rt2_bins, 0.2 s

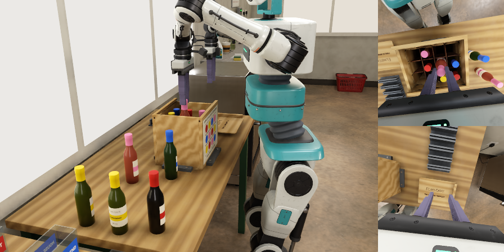R 268 -453 242, 0 0 -100, -26 -97 0, 50. L 378 -41 247, 0 0 -100, 26 97 0, 26. Base. Camera 284 1287 614, 6 -94 -34, -100 -5 -3

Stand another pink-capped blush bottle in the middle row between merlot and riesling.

0 128 128 128 128 128 128 156 128 129 103 128 128 128 255 128 128 128
